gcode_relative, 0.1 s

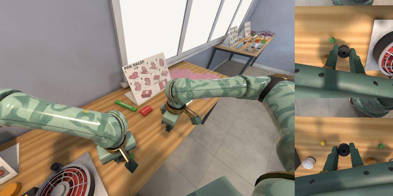R 359 -214 967, 0 0 -100, -60 80 0, 26. L 312 14 942, 0 0 -100, -16 99 0, 26. Base. Camera 143 -28 1384, 70 -25 -67, -34 -94 0

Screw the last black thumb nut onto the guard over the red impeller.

T1 G91 G1 X-2.8 Y3.6 Z-6.1 A0.0 B-0.1 C6.2 S0.0
T2 G91 G1 X0.0 Y0.0 Z0.0 A0.0 B0.0 C0.0 S16.1
